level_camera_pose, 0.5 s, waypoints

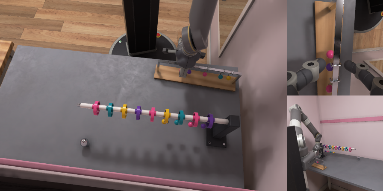R 182 859 509, 4 98 21, 18 -21 96, 35, tips 0 -30 176, 30 116 164, 0 28 178, -30 124 157. Base. Camera 1784, 0 92 38, 100 0 0
R545715377504598521518479596035t500500500i500500500m500500500r500500500 B500500500

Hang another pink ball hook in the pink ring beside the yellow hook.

R545715377504598521518479596018t500508500i500509493m500490500r500500501
